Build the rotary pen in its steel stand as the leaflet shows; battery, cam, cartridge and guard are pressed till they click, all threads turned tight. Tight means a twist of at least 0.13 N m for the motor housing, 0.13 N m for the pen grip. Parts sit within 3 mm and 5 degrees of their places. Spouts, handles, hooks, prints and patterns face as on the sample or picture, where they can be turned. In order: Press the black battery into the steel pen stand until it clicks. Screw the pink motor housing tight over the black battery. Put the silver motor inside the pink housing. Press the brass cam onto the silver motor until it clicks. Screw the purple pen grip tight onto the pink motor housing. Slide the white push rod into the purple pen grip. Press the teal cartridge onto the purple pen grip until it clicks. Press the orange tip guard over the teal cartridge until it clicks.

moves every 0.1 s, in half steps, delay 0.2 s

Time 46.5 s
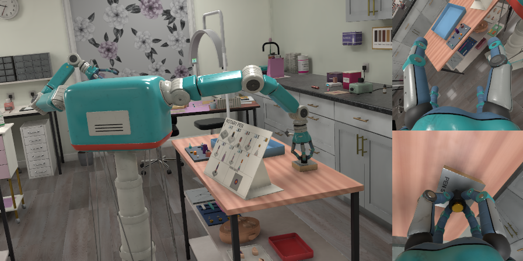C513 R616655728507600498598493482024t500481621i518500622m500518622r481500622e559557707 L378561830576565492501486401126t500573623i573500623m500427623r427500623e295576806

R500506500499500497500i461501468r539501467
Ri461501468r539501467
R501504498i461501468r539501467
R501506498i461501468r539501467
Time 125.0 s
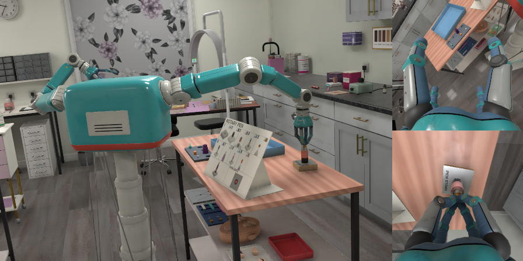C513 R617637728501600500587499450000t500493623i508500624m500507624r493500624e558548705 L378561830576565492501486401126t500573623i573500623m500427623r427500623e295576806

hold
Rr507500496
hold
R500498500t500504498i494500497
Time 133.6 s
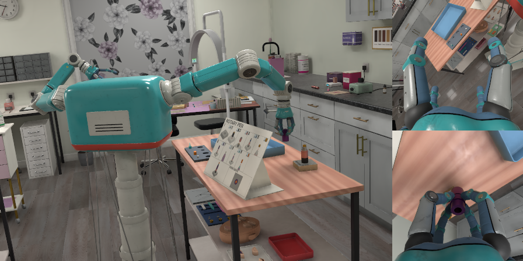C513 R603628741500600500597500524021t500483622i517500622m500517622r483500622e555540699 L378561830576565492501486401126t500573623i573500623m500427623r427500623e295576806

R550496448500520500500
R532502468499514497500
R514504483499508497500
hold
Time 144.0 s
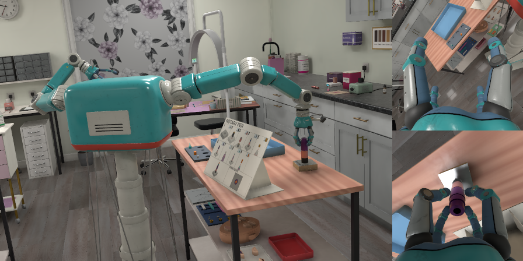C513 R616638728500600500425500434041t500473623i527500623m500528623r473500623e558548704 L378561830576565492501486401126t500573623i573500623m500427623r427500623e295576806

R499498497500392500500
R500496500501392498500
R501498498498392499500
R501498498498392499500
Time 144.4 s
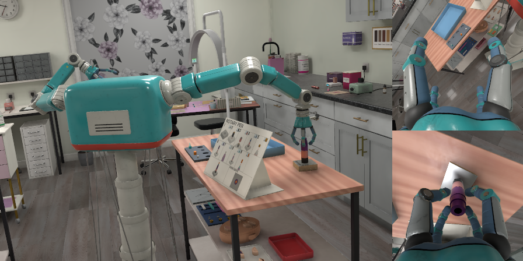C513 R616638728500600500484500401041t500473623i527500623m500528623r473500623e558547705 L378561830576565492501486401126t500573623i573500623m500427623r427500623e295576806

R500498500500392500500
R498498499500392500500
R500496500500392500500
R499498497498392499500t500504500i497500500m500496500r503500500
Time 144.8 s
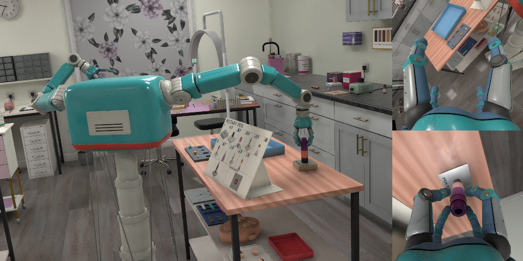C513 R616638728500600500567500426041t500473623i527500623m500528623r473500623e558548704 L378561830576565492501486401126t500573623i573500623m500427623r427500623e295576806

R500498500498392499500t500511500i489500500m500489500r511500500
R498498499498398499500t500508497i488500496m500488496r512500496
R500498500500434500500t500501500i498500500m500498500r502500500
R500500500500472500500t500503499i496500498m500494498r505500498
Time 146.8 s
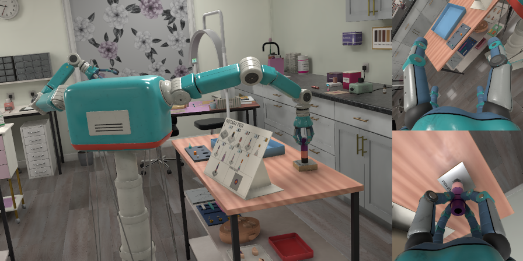C513 R617637728501600500510500401022t500482622i517500622m500518622r483500621e558548704 L378561830576565492501486401126t500573623i573500623m500427623r427500623e295576806

R498502499502612501500e499498506
R497502498503614502500r510500496
R498502499502614501500
R498502499502614501500
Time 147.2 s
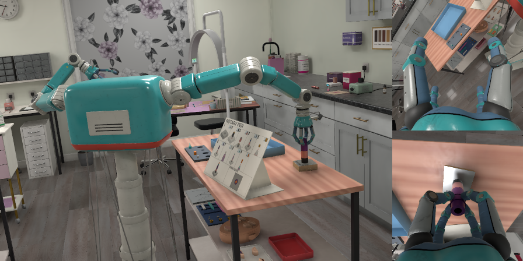C513 R617637728501600499435500424022t500482622i517500622m500518622r483500621e558547704 L378561830576565492501486401126t500573623i573500623m500427623r427500623e295576806

R498502499502612501500m500490496
R498502499502612501500
R498502499502614501500
R498502499502612501500
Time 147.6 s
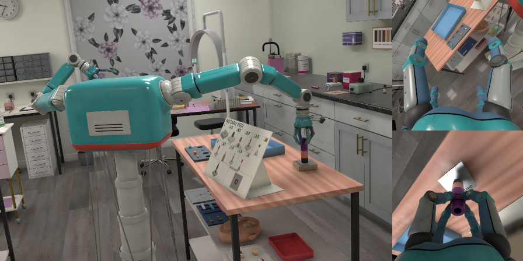C513 R617637728501600500400501496022t500482622i517500621m500518622r483500622e558547705 L378561830576565492501486401126t500573623i573500623m500427623r427500623e295576806

R498502499502612501500
R498502499501614503500
R497502501501614503500
R497502501500612500500
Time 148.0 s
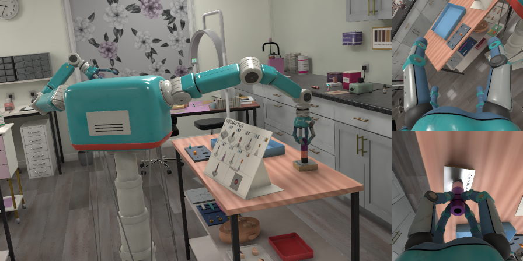C513 R616637728500600500429500570022t500482622i517500621m500518622r483500622e558548705 L378561830576565492501486401126t500573623i573500623m500427623r427500623e295576806

R498502499500612500500
R498502499502612501500
R498502499501612503500
R498502499501614503500
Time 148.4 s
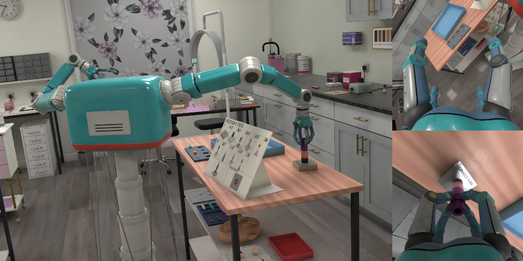C513 R616637728501600500492500600022t500482622i517500621m500518622r483500622e558547704 L378561830576565492501486401126t500573623i573500623m500427623r427500623e295576806

R498502499502606501500t500507497i491500496r509500496e503498511
R498502499502570501500t500503498i495500497m500495497r505500497
R500502500499532502500t500496500i504500500m500503500r496500500
R498502499499508502500t500491501i510500502m500509502r491500502
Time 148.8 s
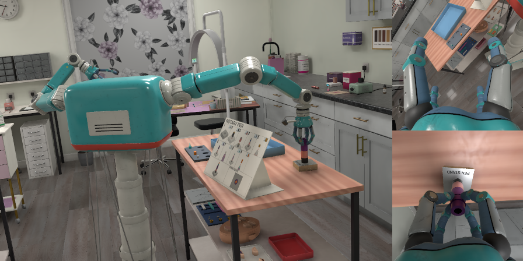C513 R616637728501600500569500572022t500482622i517500622m500518622r483500622e558547705 L378561830576565492501486401126t500573623i573500623m500427623r427500623e295576806

R498500499500496500500t500491501i511500502m500510502r489500502
R498500499500482500500m500509502r490500502
R501498498500466500500m500504500r495500500
R500496500500434500500i501500500m500501500r499500500
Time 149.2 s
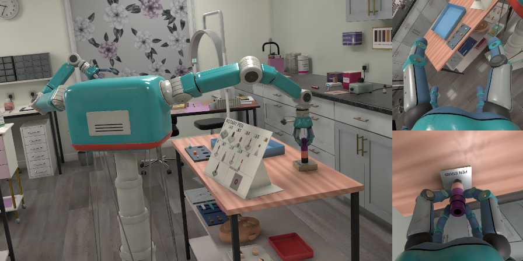C513 R616638728500600500572500569038t500474623i525500623m500525623r475500623e558547706 L378561830576565492501486401126t500573623i573500623m500427623r427500623e295576806

R500496500500406500500
R499498497498392499500r501500500
R501498498498388499500
R501498498498388499500
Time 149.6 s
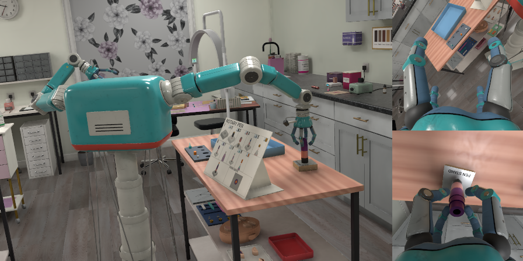C513 R616638728500600500527500596042t500472623i528500623m500528623r472500623e558547706 L378561830576565492501486401126t500573623i573500623m500427623r427500623e295576806

R500498500500388500500
R498498499500388500500
R499498497500388500500
R501498498498388499500
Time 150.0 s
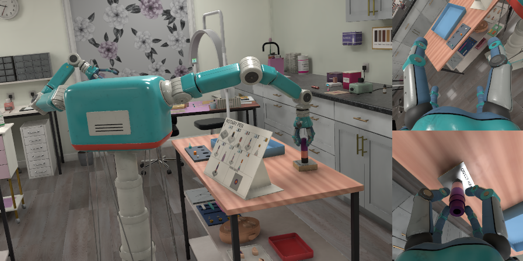C513 R616638728500600500447500585042t500472623i528500623m500528623r472500623e558548705 L378561830576565492501486401126t500573623i573500623m500427623r427500623e295576806

R500498500498388499500
R498498499500388500500
R498496499500388500500
R500496500499388497500
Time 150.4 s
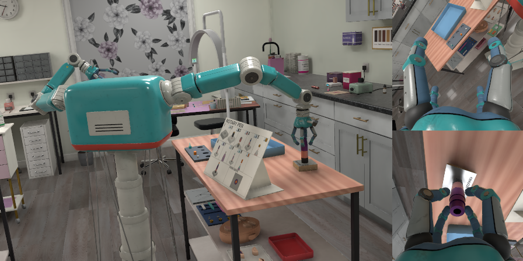C513 R616638728500600499402500519042t500472623i528500623m500528623r472500623e558548705 L378561830576565492501486401126t500573623i573500623m500427623r427500623e295576806

R500498500499390497500
R499498497498388499500
R500498500500388500500
R501498498500390500500
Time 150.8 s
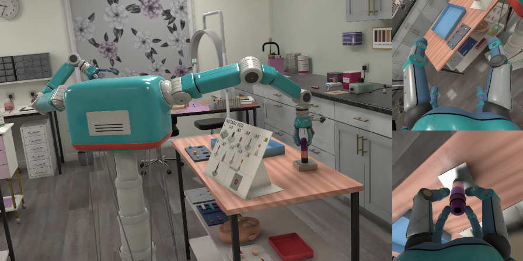C513 R616638728501600500419500441042t500472623i528500623m500528623r472500623e558547704 L378561830576565492501486401126t500573623i573500623m500427623r427500623e295576806

R500498500498388499500
R499498497498388499500
R500498500500388500500
R501498498500390500500
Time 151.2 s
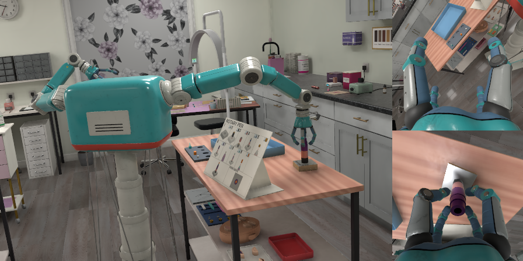C513 R616638728501600500488500401042t500472623i528500623m500528623r472500623e558548704 L378561830576565492501486401126t500573623i573500623m500427623r427500623e295576806

R500498500498388499500
R498498499498388499500
R498498499498388499500t500504500i496500500m500496500r504500500
R499498497498388499500t500511500i489500500m500489500r511500500
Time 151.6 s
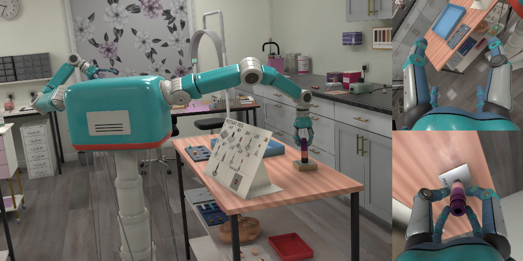C513 R616638728500600500565500424042t500472623i528500623m500528623r472500623e558548704 L378561830576565492501486401126t500573623i573500623m500427623r427500623e295576806

R501498498500396500500t500504499i495500499m500494498r505500499
R500498500500432500500t500502500i498500500m500497500r502500500
R500500500500472500500t500501500i499500500m500498500r501500500
Rt500505499i493500498m500493498r506500498
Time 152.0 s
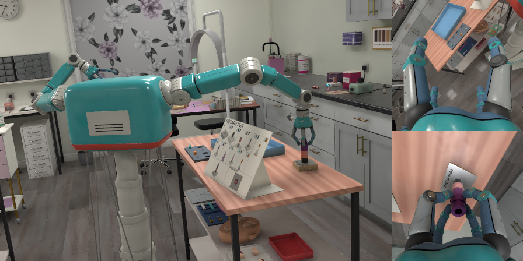C513 R616638728500600500599500483029t500479623i521500623m500521623r479500623e558548704 L378561830576565492501486401126t500573623i573500623m500427623r427500623e295576806

R498498499t500508497i488500496m500488495r512500496
Rt500508496i489500495m500488494r512500495
Rt500507497m500488495
R498498499500506500500
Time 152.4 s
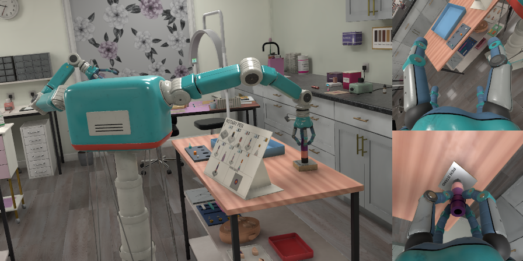C513 R616638728500600500600500495026t500481623i520500623m500520623r481500623e558548704 L378561830576565492501486401126t500573623i573500623m500427623r427500623e295576806

R498498499500544500500t500505498i492500497m500491497r508500497
R498498499502584501500t500504498i494500497m500492497r507500497
R498498499502604501500
R500498500502608501500
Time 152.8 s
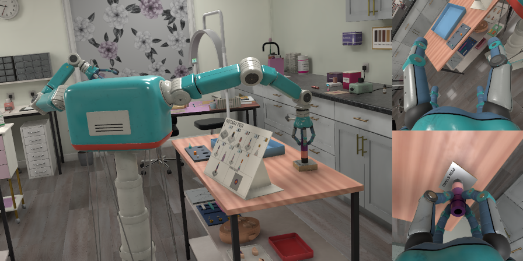C513 R616638728501600500597499474026t500481622i519500622m500520623r481500623e558548703 L378561830576565492501486401126t500573623i573500623m500427623r427500623e295576806

R500498500502608501500
R498498499502608501500
R498498499502608501500
R498498499502608501500
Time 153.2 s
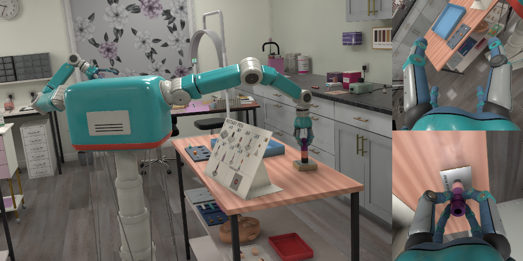C513 R616638728501600500550500413026t500481622i520500622m500520623r481500622e558548704 L378561830576565492501486401126t500573623i573500623m500427623r427500623e295576806

R498498499502608501500i493500498
R498498499502608501500
R498498499502608501500
R498498499502608501500i492500497
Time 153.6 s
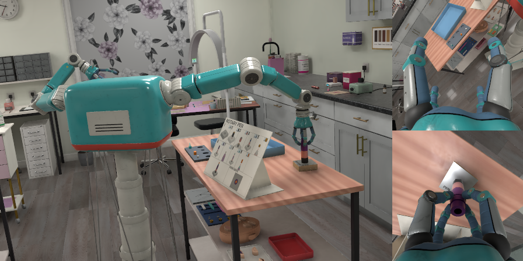C513 R616638728501600500473500404026t500481622i520500622m500520623r481500622e558548703 L378561830576565492501486401126t500573623i573500623m500427623r427500623e295576806

R498498499501608503500
R498498499501608503500
R498498499500608500500
R498498499500608500500
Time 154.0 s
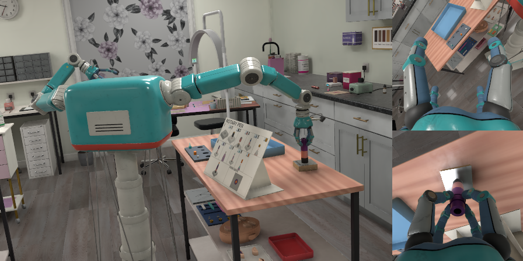C513 R616638728500600500412500452026t500480622i520500623m500520623r481500622e558548704 L378561830576565492501486401126t500573623i573500623m500427623r427500623e295576806

R498498499502610501500
R498498499502610501500
R498498499502608501500
R498498499502608501500
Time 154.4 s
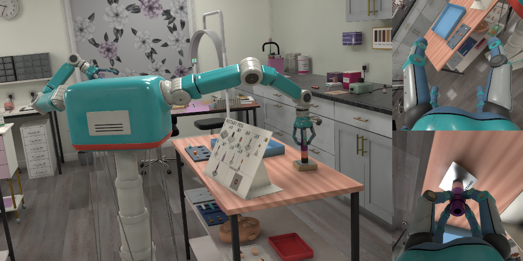C513 R616638728501600500402501520026t500480622i520500623m500519623r481500622e558548704 L378561830576565492501486401126t500573623i573500623m500427623r427500623e295576806

R498498499502608501500
R500498500502608501500
R500498500502608501500
R498498499502608501500
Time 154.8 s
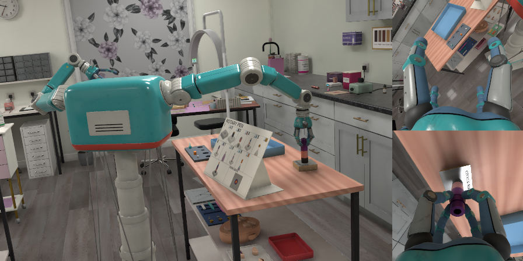C513 R616638728500600500446500584026t500480622i519500622m500519623r480500622e558548704 L378561830576565492501486401126t500573623i573500623m500427623r427500623e295576806

R498498499502608501500
R498498499501602503500e500498507
R500498500499564502500
R500498500500496500500
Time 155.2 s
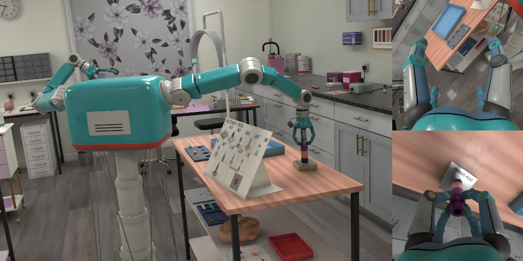C513 R616638728500600500531500595026t500481622i519500622m500519623r480500622e558548704 L378561830576565492501486401126t500573623i573500623m500427623r427500623e295576806

Ri495500498m500494498
hold
hold
hold
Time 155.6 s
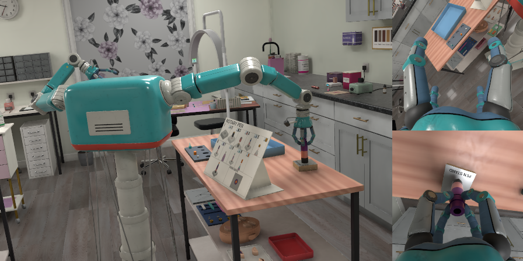C513 R616638728500600500538500593025t500481622i518500622m500519622r480500622e558548704 L378561830576565492501486401126t500573623i573500623m500427623r427500623e295576806

hold
R499502497500510500500
R499504497500524500500
R498506499500532500500
R498508499500534500500t500504499
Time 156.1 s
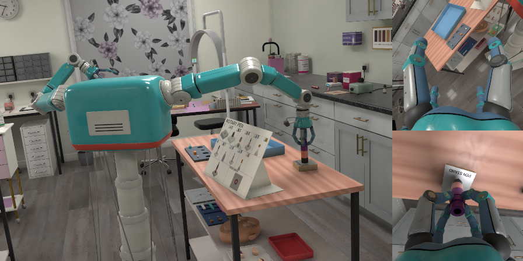C513 R616638728500600500543500590025t500481622i518500622m500519623r480500622e558548704 L378561830576565492501486401126t500573623i573500623m500427623r427500623e295576806

R499508497500526500500m499493497
hold
Rm499493497r508499497
hold
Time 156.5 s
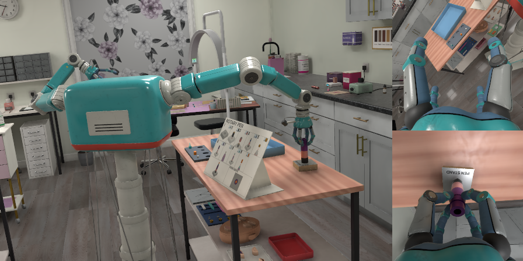C513 R616638728501600500559499580025t500481622i518500622m500519622r480500622e558548704 L378561830576565492501486401126t500573623i573500623m500427623r427500623e295576806

hold
R498508499501512503500
R498508499501524503500
R498508499499524502500i496499499m499493498r508499497
Ri496499499m499493498r508499497
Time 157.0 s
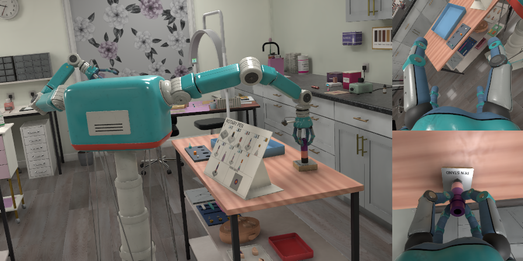C513 R616638728500600501563499577025t500481622i518500622m500519622r481500622e558548704 L378561830576565492501486401126t500573623i573500623m500427623r427500623e295576806

Ri495499499m499493498r508499497
Ri495499498m499493497r508499497
Rt500505498i495499498m499493497r508499497
R499512497500512500500i496499498m498493497
R499514497500524500500i496499499m498494498r509499497
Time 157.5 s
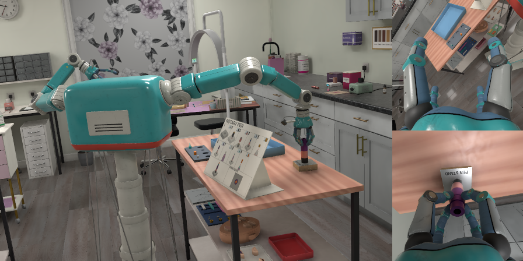C513 R616638728500600500569500572025t500481622i518500622m500519622r480500622e558548705 L378561830576565492501486401126t500573623i573500623m500427623r427500623e295576806

R498514499499522502500i496499499m498493498r509499497
Ri496499499m498493498r509499497
Ri495499499m498493498r508499497
R498514499i495499499m498493498r508499497
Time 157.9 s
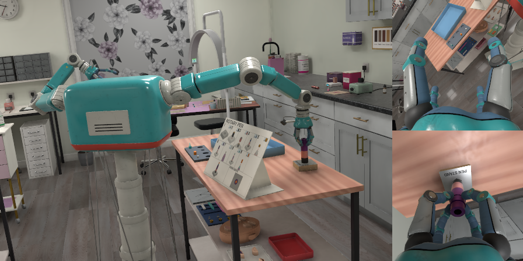C513 R616638728501600500577499563025t500481622i519500622m500519622r481500622e558548705 L377561830576565492501486401126t500573623i573500623m500427623r427500623e295576806

R503500499500500500500i495499499m498493498r508499497
R501502498m498493498r508499497
R498506499502502501500i495499498m498493497r508499497
Ri495499498m498493497r507499497
R498500499m499493497
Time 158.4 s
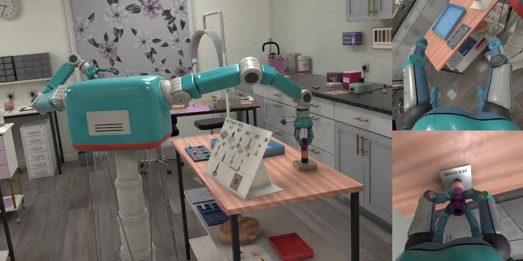C513 R616638728501600500577499563025t500481622i519500623m500519623r481500622e558548704 L378561830576565492501486401126t500573623i573500623m500427623r427500623e295576806

R498498499499502502500t500502499i498500499m499497499r503500499
R498498499499504502500t500499500i501500500m500500501r499500500
R498498499500502500500t500498500i502500500m500502500r498500500
R498498499500498500500t500497500i503500500m500503500r497500500
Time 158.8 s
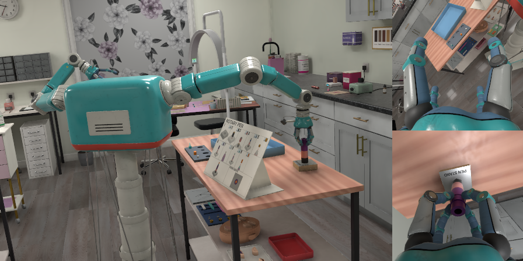C513 R616638728500600500578500562025t500482622i519500622m500520623r481500622e558548704 L378561830576565492501486401126t500573623i573500623m500427623r427500623e295576806

R501500498500486500500t500496500i505500500m500504499r497500500
R501500498500472500500t500494500i506500500m500505500r495500500
R501498498498452499500t500495501i505500501m500505501
R501496498498434499500m500503501r496500501
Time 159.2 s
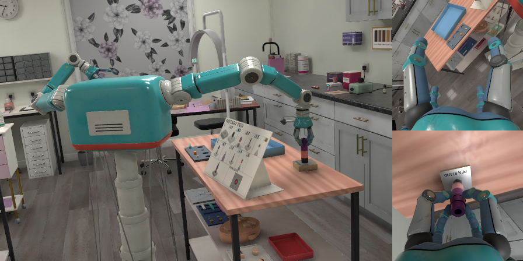C513 R616638728500600500574500567032t500478622i523500622m500523623r477500622e558548704 L378561830576565492501486401126t500573623i573500623m500427623r427500623e295576806

R500496500500424500500t500498501
R500498500501420498500t500501500i499500500m500498500r500500501
R498498499501420498500t500510500i490500500m500494500r509500500
R499498497500420500500i495500500r510500500
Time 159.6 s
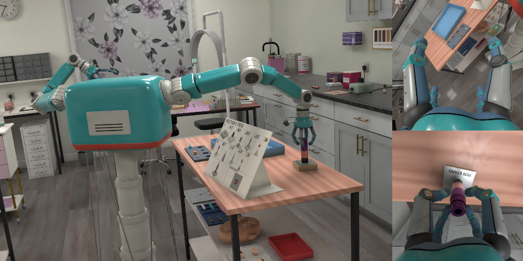C513 R616638728500600500534500594040t500473623i526500623m500527623r473500623e558548704 L378561830576565492501486401126t500573623i573500623m500427623r427500623e295576806

R500498500500442500500t500505500i495500500m500494500r506500500
R500500500500472500500i495500500m500494500r500500499
Rt500504498i495500498m500495498r506500497
R498500499500498500500t500517492i479500489m500479489r523500488
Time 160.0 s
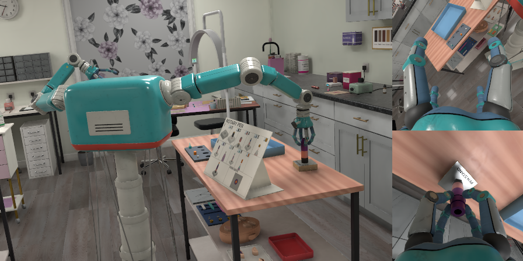C513 R616638727500600500488500599028t500481624i521500623m500522624r479500624e558548704 L378561830576565492501486401126t500573623i573500623m500427623r427500623e295576806

Rt500526484i468500477m500467477r535500477
Rt500527483i466500475m500466475r536500474
Rt500524485i470500478m500469478r533500477
R500506500500510500500t500524484i469500477m500468477r534500476
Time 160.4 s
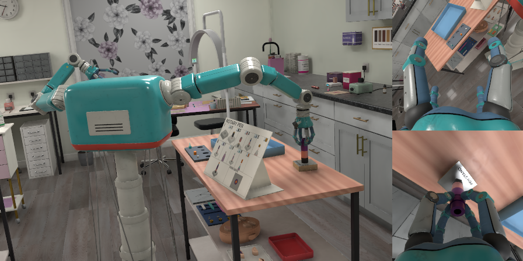C513 R616638727500600501484499599021t500484622i516500622m500518622r482500622e558548704 L378561830576565492501486401126t500573623i573500623m500427623r427500623e295576806

R500512500500524500500t500525483i468500475m500467475r535500474
R500516500499534502500t500524483i469500476
R500518500499536502500t500524484i469500477m500468476r534500475
R500518500499528502500
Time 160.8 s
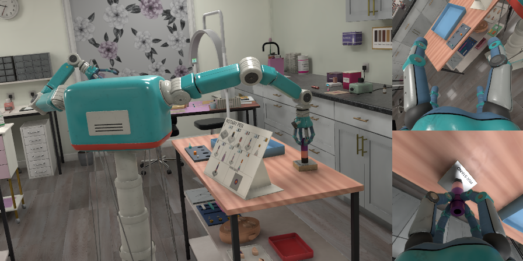C513 R616638728501600501495499600020t500484622i516500621m500517622r482500622e558548704 L377561830576565492501486401126t500573623i573500623m500427623r427500623e295576806

hold
R501518498496510502500
hold
hold
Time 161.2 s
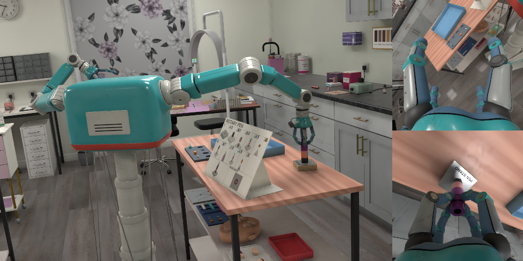C513 R616637728501600502507498600020t500484622i516500621m500517622r482500622e558548704 L377561830576565492501486401126t500573623i573500623m500427623r427500623e295576806

R501504498499504502500
R501506498499506502500t500524484i470500478m500469477r533500476
R499504497t500517489i478500485m500476485r525500484
R499500497t500502497i495500497m500494496r507500496
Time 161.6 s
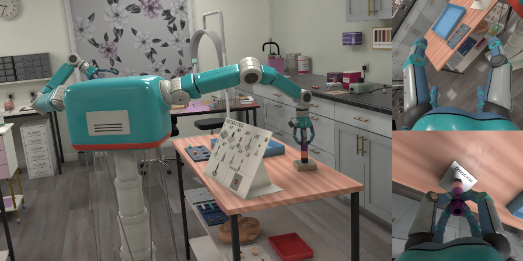C513 R616637728500600501507499600020t500484622i516500621m500517622r482500622e558548704 L378561830576565492501486401126t500573623i573500623m500427623r427500623e295576806

R499498497t500491501i509500502m500507501r493500501
Rt500490501i511500502m500510501r491500501
Rt500490501i512500502m500510501r489500502
Rt500496501i506500501m500506501
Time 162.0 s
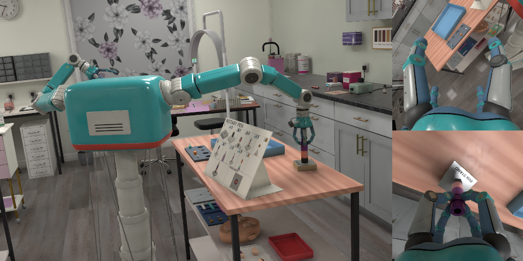C513 R616637728500600501509499600028t500479622i519500622m500520622r480500622e558548704 L378561830576565492501486401126t500573623i573500623m500427623r427500623e295576806

Ri502500500m500501500r498500500
R500498500t500501500m500499500
R500488500
R500472500r501500500
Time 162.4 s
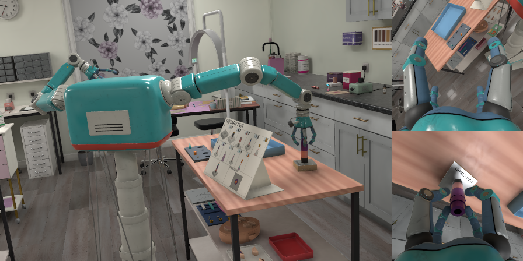C513 R616638727500600500510500599042t500472624i527500623m500528623r472500623e558548704 L378561830576565492501486401126t500573623i573500623m500427623r427500623e295576806

R496446502500498500500
R491418508500494500500
R472422528500484500500
R446456554500474500500
